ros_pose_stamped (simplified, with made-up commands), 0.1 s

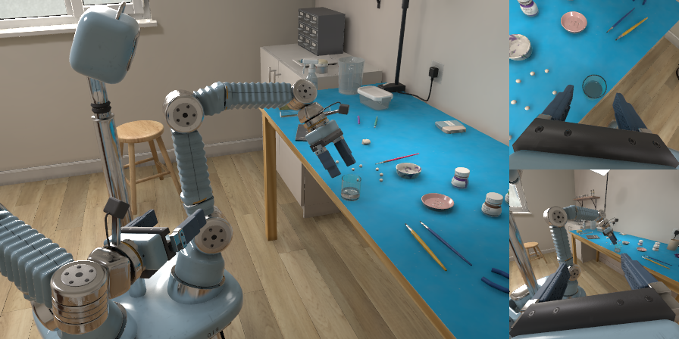R 362 -56 209, -43 90 -7, 87 44 22, 94. L 280 505 85, 60 12 -79, 19 -98 0, 73. Camera 961 -365 634, -69 57 -45, 65 76 -3
right_pose: {position: {x: 0.3620, y: -0.0564, z: 0.2085}, orientation: {x: -0.318, y: -0.658, z: -0.424, w: 0.535}}
right_gripper: {position: 0.0940}
left_pose: {position: {x: 0.2803, y: 0.5049, z: 0.0847}, orientation: {x: -0.942, y: -0.089, z: -0.322, w: 0.031}}
left_gripper: {position: 0.0734}

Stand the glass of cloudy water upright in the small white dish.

right_pose: {position: {x: 0.3619, y: -0.0564, z: 0.2086}, orientation: {x: -0.317, y: -0.659, z: -0.424, w: 0.534}}
left_pose: {position: {x: 0.3034, y: 0.5092, z: 0.0542}, orientation: {x: -0.941, y: -0.094, z: -0.325, w: 0.030}}
